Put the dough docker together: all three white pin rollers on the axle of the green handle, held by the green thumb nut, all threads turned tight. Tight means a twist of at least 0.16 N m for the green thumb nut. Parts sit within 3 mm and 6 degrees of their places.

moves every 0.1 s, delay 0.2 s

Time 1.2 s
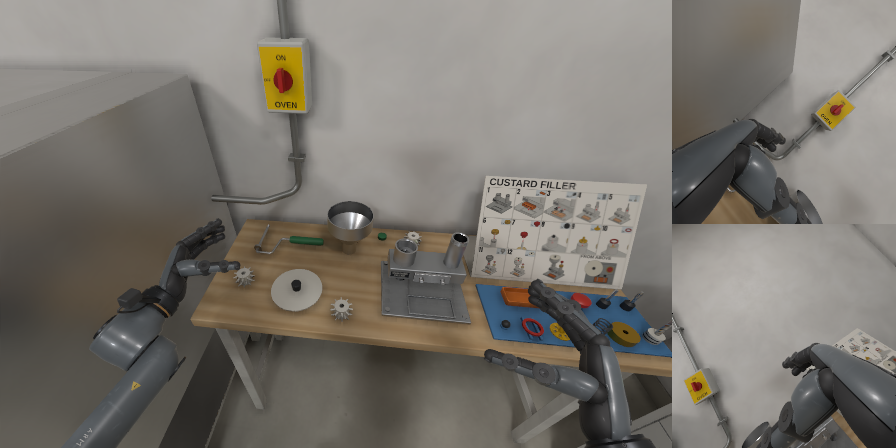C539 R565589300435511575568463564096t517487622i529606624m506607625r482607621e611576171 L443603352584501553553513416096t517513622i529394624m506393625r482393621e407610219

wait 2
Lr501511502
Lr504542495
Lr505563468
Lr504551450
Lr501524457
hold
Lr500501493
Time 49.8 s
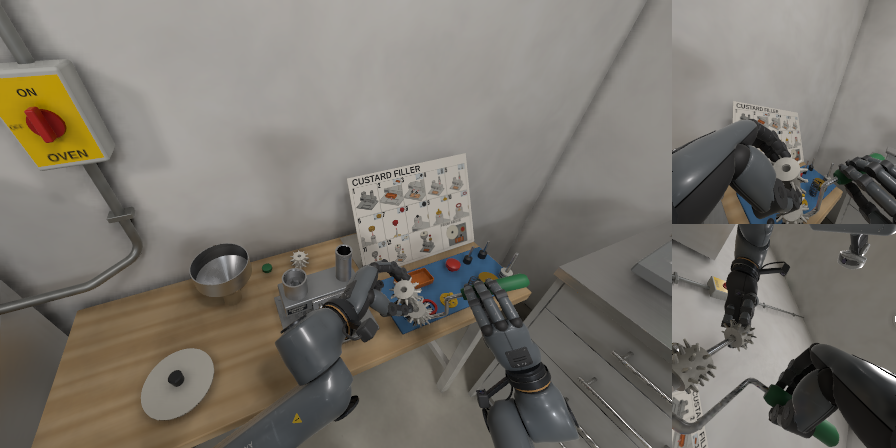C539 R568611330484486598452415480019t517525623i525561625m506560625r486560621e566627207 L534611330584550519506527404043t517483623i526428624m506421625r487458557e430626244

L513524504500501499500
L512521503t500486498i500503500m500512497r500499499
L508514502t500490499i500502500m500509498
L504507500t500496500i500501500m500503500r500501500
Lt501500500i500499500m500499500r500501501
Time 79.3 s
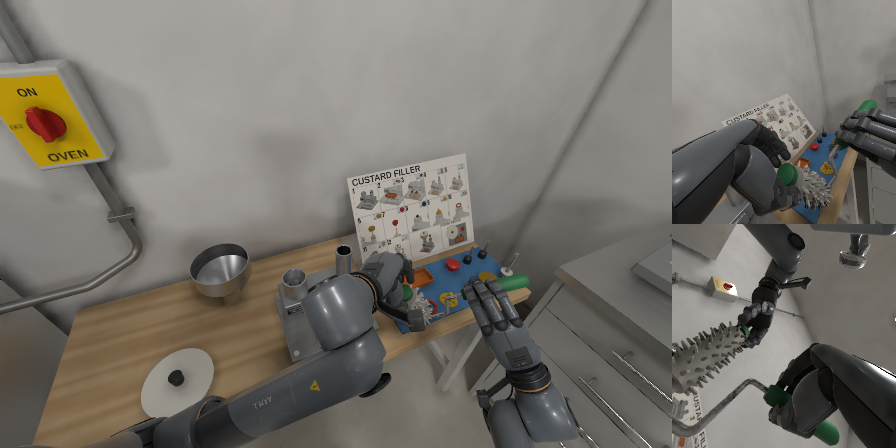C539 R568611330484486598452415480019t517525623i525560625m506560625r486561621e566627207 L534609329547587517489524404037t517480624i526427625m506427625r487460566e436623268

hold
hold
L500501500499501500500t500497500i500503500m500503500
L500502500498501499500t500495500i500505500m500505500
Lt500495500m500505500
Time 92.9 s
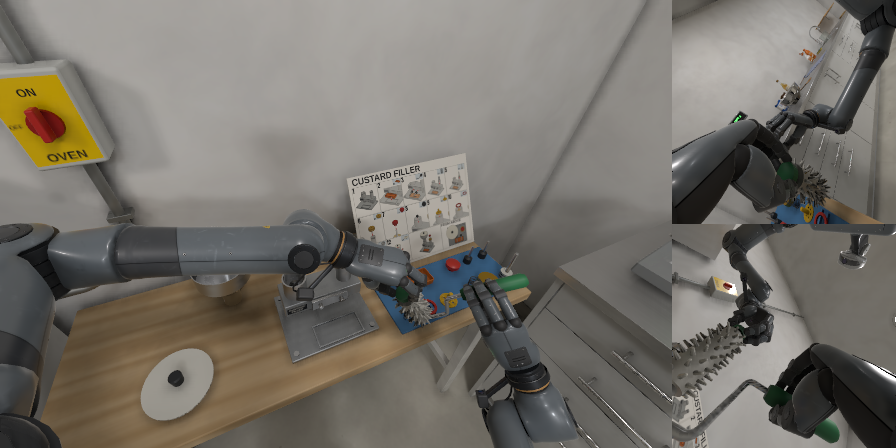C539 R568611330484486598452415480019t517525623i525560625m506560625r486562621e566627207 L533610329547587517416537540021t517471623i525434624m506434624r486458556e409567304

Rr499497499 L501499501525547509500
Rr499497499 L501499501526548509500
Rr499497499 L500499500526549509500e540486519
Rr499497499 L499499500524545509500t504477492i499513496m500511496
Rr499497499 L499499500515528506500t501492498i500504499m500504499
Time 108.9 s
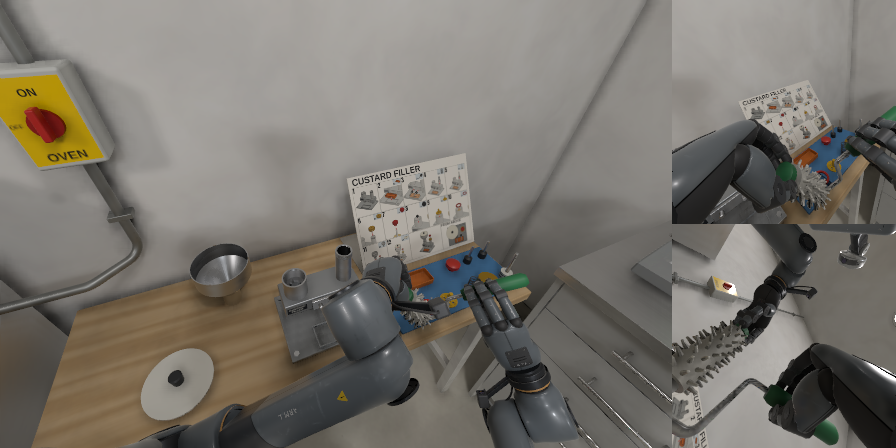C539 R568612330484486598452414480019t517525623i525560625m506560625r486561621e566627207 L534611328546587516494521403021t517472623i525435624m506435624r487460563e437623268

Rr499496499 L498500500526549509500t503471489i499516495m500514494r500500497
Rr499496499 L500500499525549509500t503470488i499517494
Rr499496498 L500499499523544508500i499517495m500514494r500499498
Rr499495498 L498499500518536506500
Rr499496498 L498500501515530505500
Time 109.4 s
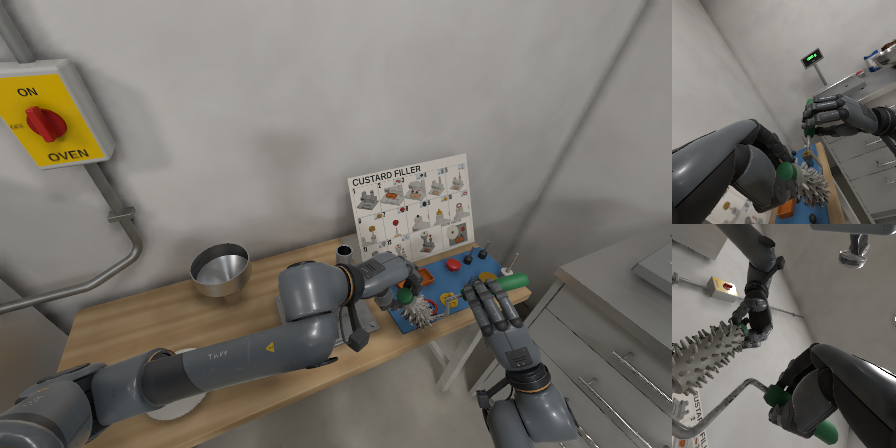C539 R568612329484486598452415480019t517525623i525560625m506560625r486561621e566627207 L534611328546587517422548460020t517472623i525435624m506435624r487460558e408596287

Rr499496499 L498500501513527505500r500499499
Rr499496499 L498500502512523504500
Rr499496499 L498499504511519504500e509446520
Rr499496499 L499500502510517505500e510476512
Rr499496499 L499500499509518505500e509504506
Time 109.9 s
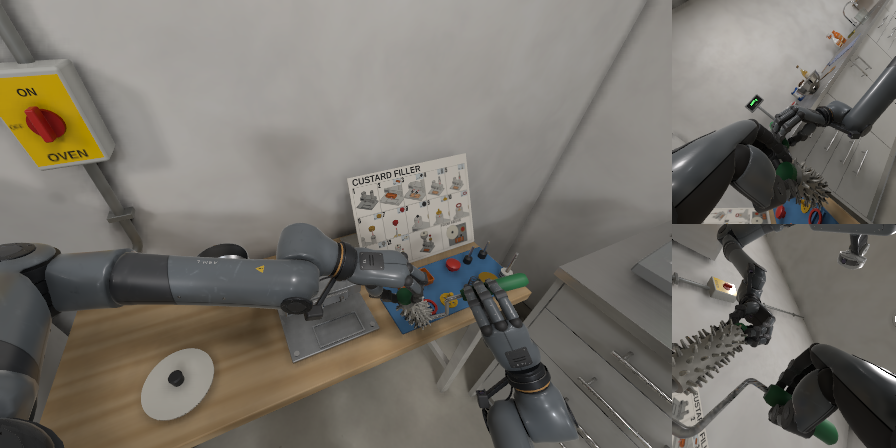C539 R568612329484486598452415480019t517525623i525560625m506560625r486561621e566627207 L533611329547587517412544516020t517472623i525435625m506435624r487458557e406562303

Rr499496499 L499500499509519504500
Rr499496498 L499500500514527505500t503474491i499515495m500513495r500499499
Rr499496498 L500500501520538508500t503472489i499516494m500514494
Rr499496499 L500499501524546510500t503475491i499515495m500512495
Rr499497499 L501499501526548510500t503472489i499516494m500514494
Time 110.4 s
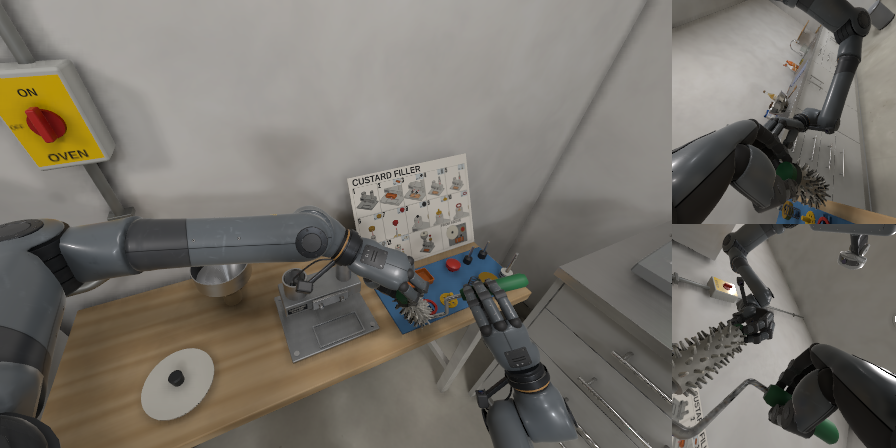C539 R568612330484486598452415480019t517525623i525560625m506560625r486561621e566627207 L534611329547587517425529559021t517472623i525435625m506435624r486457556e414566307

Rt504534488r499497499 L500499500526548509500t503470488i499517494e539488519
Rr499496499 L500499499526548510500t503472490i499516495
Rr499496499 L499499500519536508500t501486496i499508498m500507498
Rr499496499 L499499500509516504500t501500500i500499500m500500501
Rr499496499 L499500500502503501500t500501500m500499500
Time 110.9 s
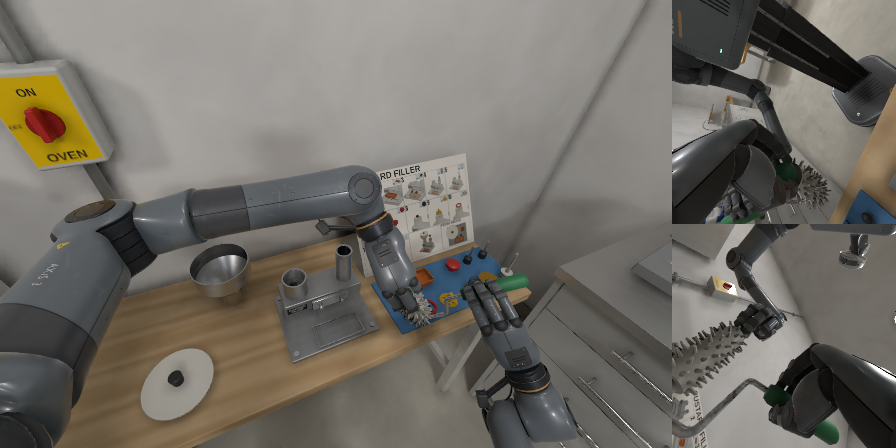C539 R568612330484486598452415480019t517525624i525560625m506560625r486561621e566627207 L534611329547587517491486599020t517472623i525435624m506435624r486457556e430563315

Rr499496499 Lt500501500i500498500m500498500
Rr499496498 L499500499493487498500t500501500i500498500m500498499
Rr499496498 L499500499483468494500t500502500i500497500m500497500e474509491
Rr499496499 L499500499477456491500t500506500i501494500m500493500r500502504
Rr499497499 L498499499475452491500m500494500r500501505
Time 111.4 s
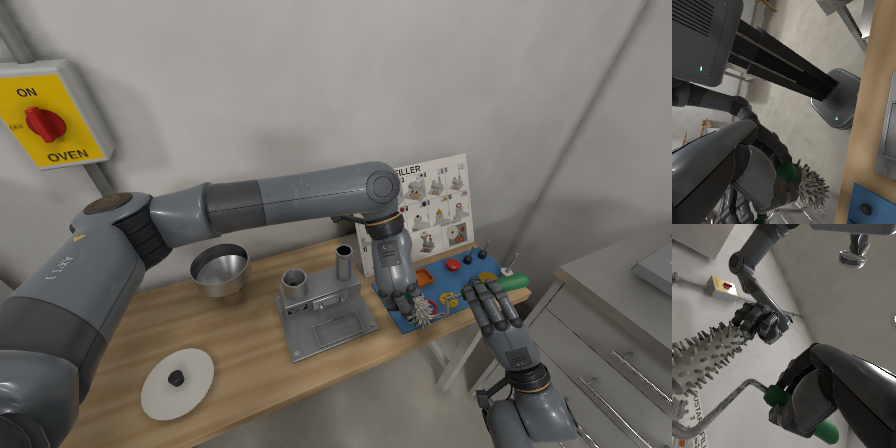C539 R568612330484486598452414480019t517525624i525560625m506560625r486561621e566627207 L534611329546587516493485599027t517475623i525432625m506432624r486457556e429564315

Rt505534487r499496499 L498500498474451490500t500503500m500497500r500501505e461505480
Ri499484494r499496498 L500500499474451490500i500499500r500501506
Ri499484494r499496498 L500500498479460492500r500501505
Ri499484494r499496499 L500500498485472494500r500501504e481486490
Ri499484494r499497499 L501499499489479495500
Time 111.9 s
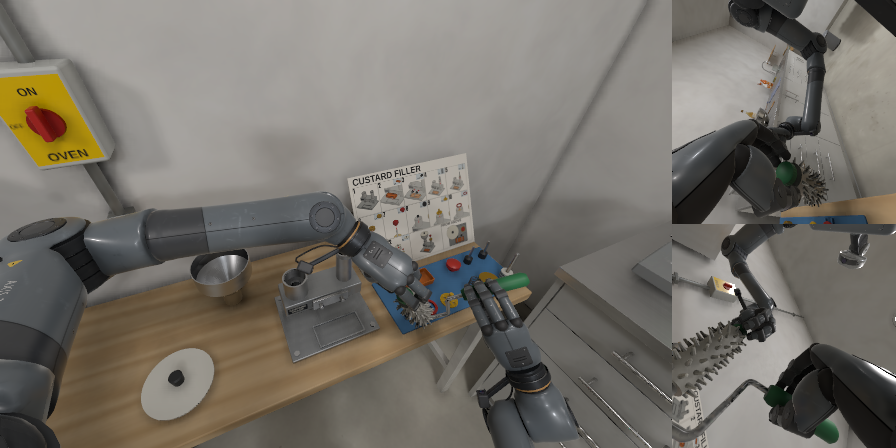C539 R568611330484486598452415480019t516525624i525560625m506560625r486561621e566627207 L533611329545588517425527561037t517480623i526426625m506426624r487459562e413566307

Ri499484494r499497499 L500499500491482495500r500500501
Ri499484494r499496499 L500500498491483496500r500500501
Rr499496499 L501500497490482496500e491534486
Rt506534488r499496499 L502499497488478495500
Rr499496499 L500499499487475495500
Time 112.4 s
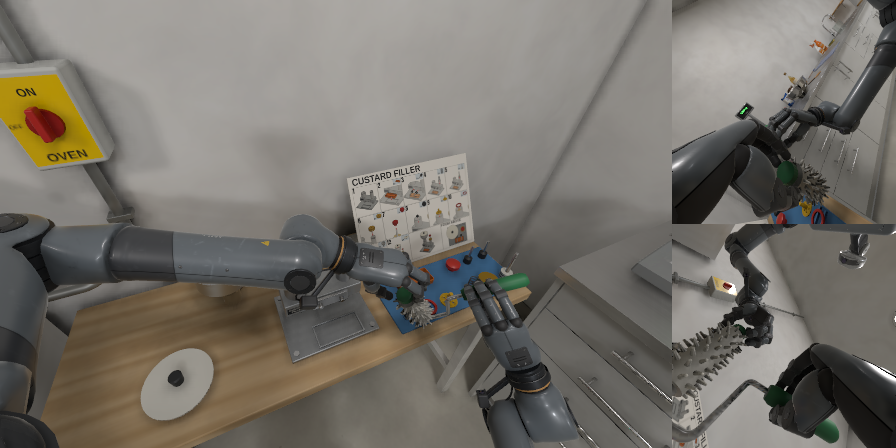C539 R568611330484486598452415480019t516525624i525560625m506560625r486562621e566627207 L533611329545588516411544514037t517480623i526426625m506426624r487460566e405566301

Rr499496499 L499499500486473495500
Rt506534487r499496499 L501500500483467494500
Rr499496499 L502500501479458492500
Rr499496499 L500499502476452491500
Rr499496499 L499499501475450491500
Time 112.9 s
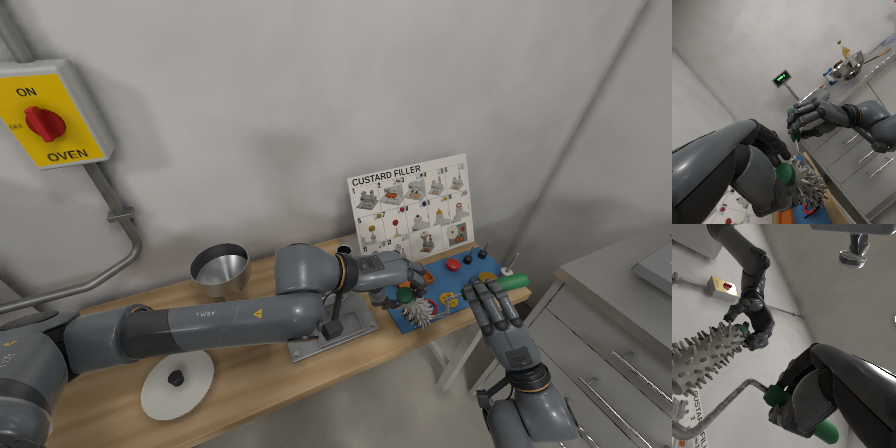C539 R568611330484486598452415480019t517525624i525560625m506560625r486561621e566627206 L534611328546587515424548456037t517480623i526426625m506426624r487460567e412604282

Rr499496498 L500499501475451492500e566541468
Rr499496498 L501499501475451492500
Rt505534487r499496499 L501500500481463494500
Rr499497499 L501501498491483498500
Rr499497499 L500501499
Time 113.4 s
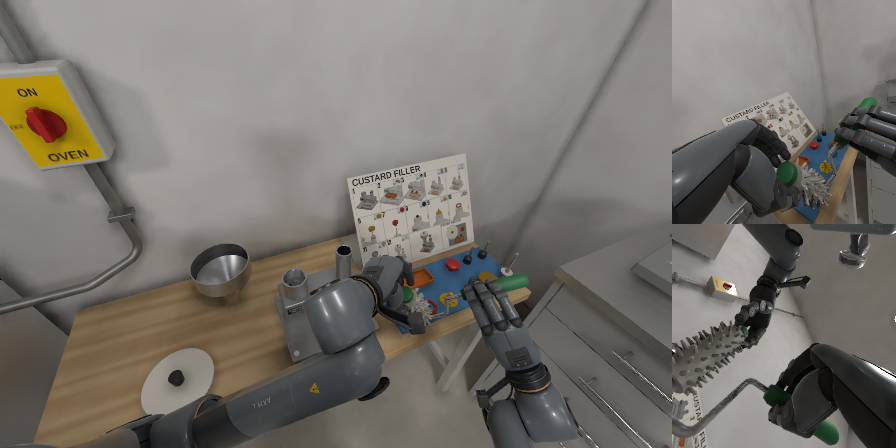C539 R568611330484486598452415480019t517525624i525560625m506560625r486561621e566627207 L534611329547587516491523403037t517480623i526426625m506426624r487460567e438624267

Rr499496499
Rr499496499 L499500500500500500500i500501500
Rr499496499 Lt500495500i499506500m500506500
Rr499496498 Lt500489500i499512500m500511500
Rr499496498 Lt500496500i500505500m500505500
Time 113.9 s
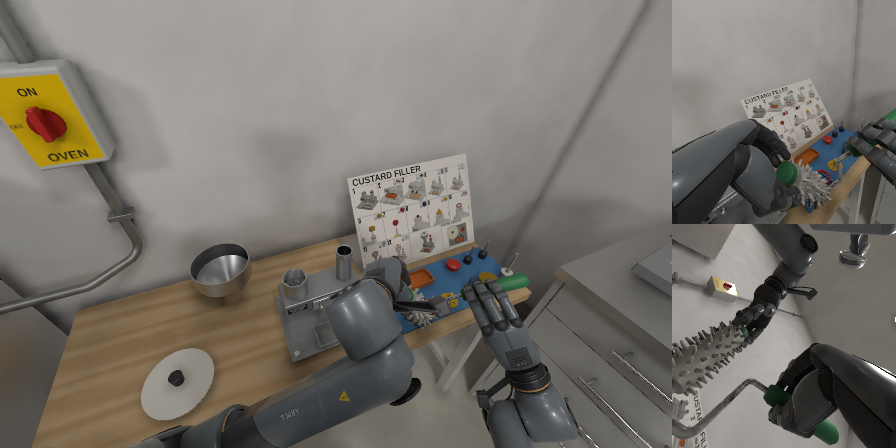C539 R568612330484486598452415480019t517525624i525560625m506560625r486561621e566627207 L534611328546587517506515401037t517480623i526427625m506427624r487460567e446625265

Rr499496499 Lt500497500i500503500m500505500
Rr499497499 Lt501494499i500505499m500503499
Rr499496499 Lt502481495i499512497m500509497r500500497
Rr499496499 Lt504469489i499517495m500514494
Rr499496499 Lt504468487i499517493m500514493r500500497
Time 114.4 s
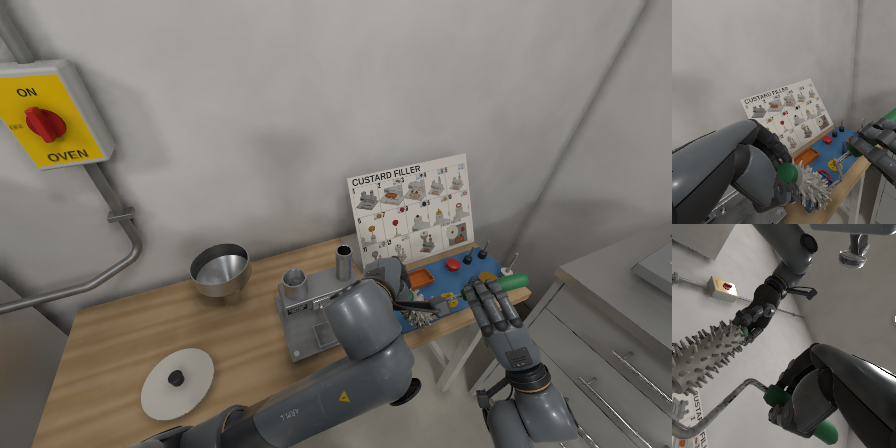C539 R568612330484486598452415480019t517525624i525560625m506560625r486561621e566627207 L534611328546587517506516401024t517475624i525434625m506434625r487460567e445625266

Rr499496498 L499499500502504501500t504467487i498519493m500516493r500500497
Rr499496498 L499500500510518504500r500500497e472494508
Rr499496499 L499500500517531506500r500500497
Rr499497499 L498500499520537507500t504468487r500500497
Rr499496499 L498500499520539507500
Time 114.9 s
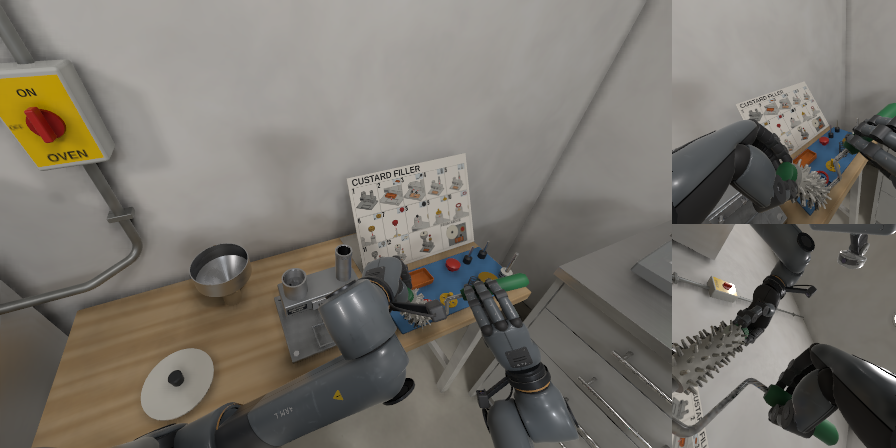C539 R568612330484486598452414480019t517525624i525560625m506560625r486561621e566627207 L534611329546587517488525404020t517472623i525435625m506436624r487460561e435622268

Rr499496499 L498500499520540507500r500499497e447461529
Rr499496499 L499500499521540507500
Rr499496498 L499500500521540507500
Rr499496498 L499501500520538507500r500499499
Rr499496498 L498500501517533506500
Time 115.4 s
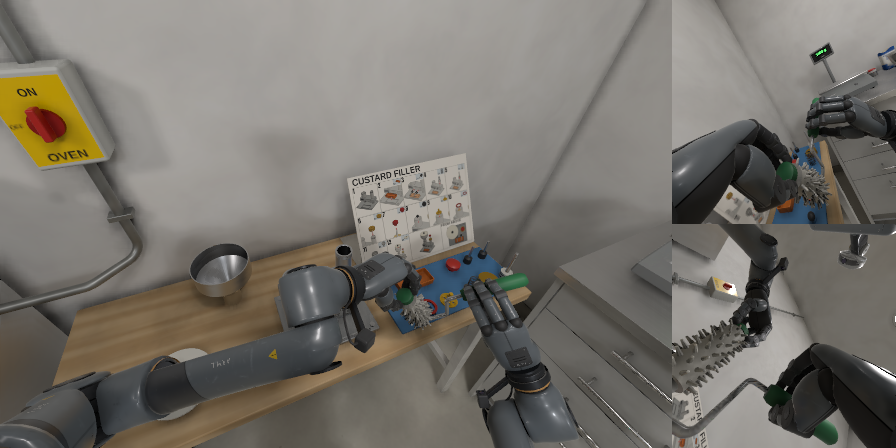C539 R568612330484486598452415480019t517525624i525560625m506560625r486561621e566627207 L534611328546587517427548451020t517472623i525435625m506436624r487459557e409601284

Rr499496499 L498500501514528505500
Rr499496499 L498499501512524505500t503476492i499514496m500512496
Rr499496499 L498499502507514503500t501492498i500505499m500504499
Rr499496499 L498499502t500501500i500499500m500499500
Rr499496499 L498500500500501501500t500501500
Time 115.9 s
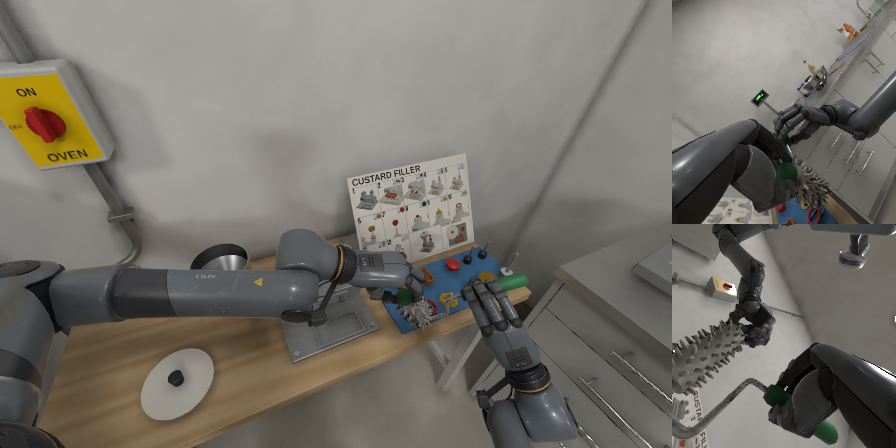C539 R568612329484486598452415480019t517525624i525560625m506560625r486561621e566627206 L534611328546587517411546509021t517472623i525434625m506435625r487458557e405568300

Rr499496498 L499500499499499500500t499502500i500499500m500499500
Rr499496498 L500501498495490499500t500502499i500499499m500499499
Rr499496498 L501500498490481497500t500506500i500496499m500495499r500501502
Rr499496499 L500499499487475495500t500506500i501494499m500493499r500501505
Rr499497499 L500499499484469494500m500493500r500502506
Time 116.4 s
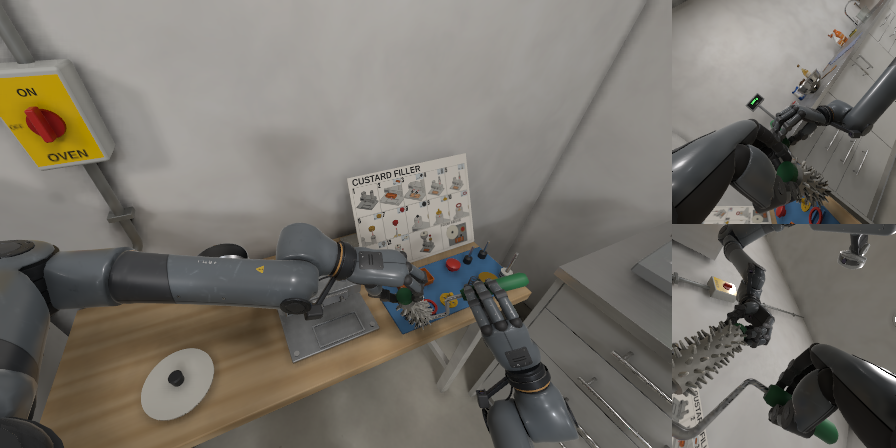C539 R568612329484486598452415480019t517525624i525560625m506560625r486561621e566627206 L533611328546587517411546499028t517475623i526431625m506432625r487458557e404578296

Rr499497499 L501499499481464493500i500498500m500497500r500501506
Rr499496499 L501499501480461492500m500500501r500501505
Rr499496499 L501499501480460492500e543556461
Rr499496499 L501499500480459493500m500501500r500500502
Rt505534487r499496499 L501499500480460493500m500501500
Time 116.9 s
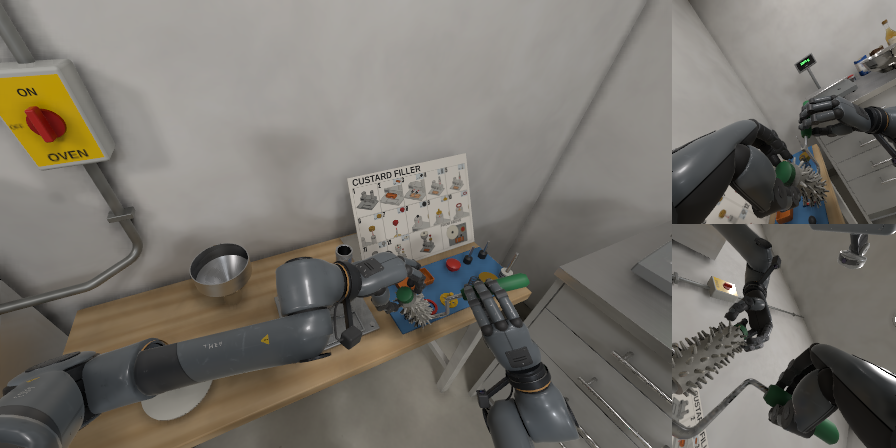C539 R568611330484486598452415480019t517525624i525560625m506560625r486561621e566627207 L534611328546587516433546442039t517480623i526426624m506425624r487460564e413607280

Rr499496499 L501499500480460493500
Rr499496499 L501499499480462493500t500499500e556516487
Rr499496498 L501499499487475496500
Rr499496498 L501499499495490499500
Rr499496499
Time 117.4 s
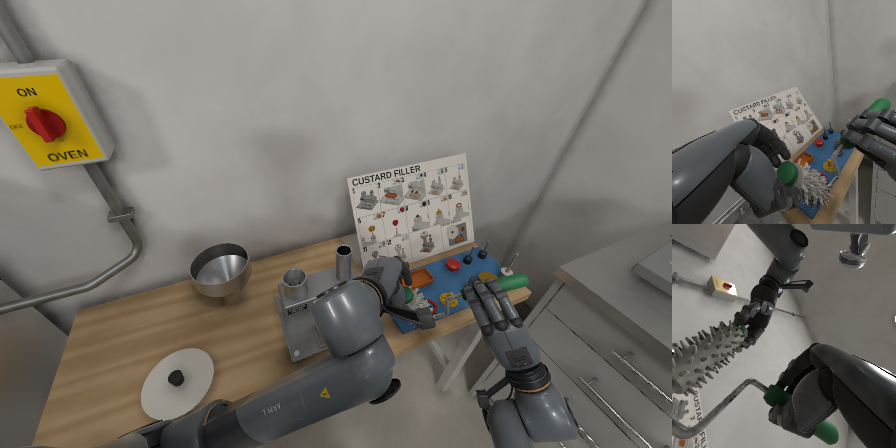C539 R568611330484486598452415480019t517525624i525560625m506560625r486561621e566627207 L534611328547587517503517402038t517480623i526426624m506426625r487460566e444625266

Rr499497499
Rr499497499 Lt500499501i500501501m500503500
Rr499496499 L501499499500500499500t500493501i499507501m500508500
Rr499496499 Lt500496500i500504500m500505500
Rr499496499 L500499500500501499500t500495500i499507500m500506500
